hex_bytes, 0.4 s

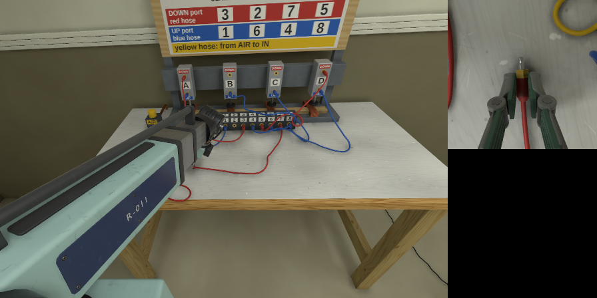R -150 539 589, -41 91 11, 26 0 96, 13. Base. Camera 563, -3 62 78, 100 5 0

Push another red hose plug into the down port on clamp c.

8A99513916C6812A9AFFF800800800
